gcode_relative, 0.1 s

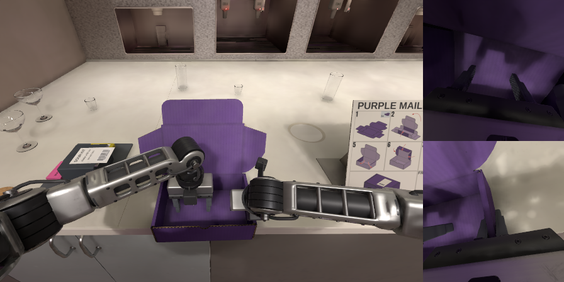R 453 -107 25, 51 0 -86, 0 -100 0, 10. L 449 46 15, 2 0 -100, 1 -100 0, 76. Base. Head -1 38. Camera 122 -2 511, 79 -1 -62, -2 -100 0

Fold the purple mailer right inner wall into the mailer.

T1 G91 G1 X0.0 Y0.0 Z0.0 A0.0 B0.0 C0.0 S23.3
T2 G91 G1 X0.0 Y0.0 Z0.0 A0.0 B0.0 C0.0 S75.9
